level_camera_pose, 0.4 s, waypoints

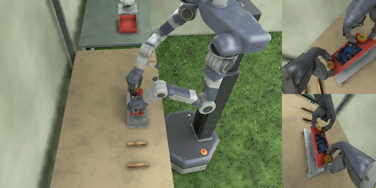R -37 1048 898, 0 100 0, -62 -1 -78, 35, tips 15 22 125, 24 72 126, 7 72 126, -10 40 66, -21 39 59. L -29 1046 745, 0 100 0, 100 0 -10, 35, tips 15 -22 124, 24 -72 126, 6 -72 125, -10 -40 66, -21 -39 59. Base. Camera 1154, -1 77 63, 100 1 0
R491762474500600500438499422035t500500500i500500500m500500500r500500500l500500500 L493762436500600500600500490035t500500500i500500500m500500500r500500500l500500500 B500500500

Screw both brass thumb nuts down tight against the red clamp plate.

R491762475500600499438499422025t500505500i500494500m500494500 L493762436500600500599500490026t500496500i500507499m500504500l500500501
